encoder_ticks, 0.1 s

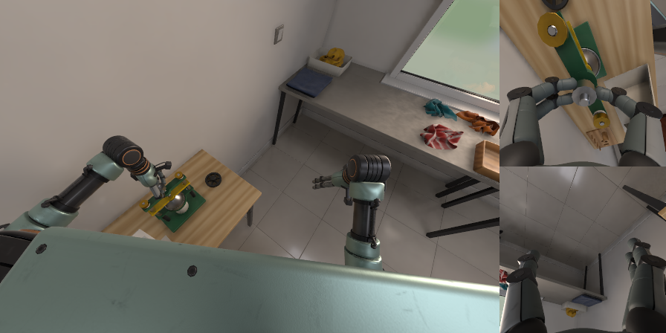R joints 0 7 127 1 -110 -89, 436 -283 264, 27 -11 -96, 1 99 -12, 126, tips 0 -75 146, 12 74 147, -12 74 147. L joints -13 56 123 54 -96 56, 355 383 244, 0 0 -100, -87 -49 0, 24, tips 0 24 130, 12 -16 132, -12 -18 130. Torso joints 895. Base. Camera 121 10 842, 53 6 -85, 12 -99 0
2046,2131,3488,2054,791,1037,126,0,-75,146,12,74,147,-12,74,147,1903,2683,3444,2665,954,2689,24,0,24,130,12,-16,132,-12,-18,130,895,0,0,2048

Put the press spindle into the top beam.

2045,2132,3488,2055,792,1037,126,0,-75,146,12,74,147,-12,74,147,1903,2681,3447,2664,951,2395,9,0,16,127,12,-9,128,-12,-9,124,895,0,0,2048
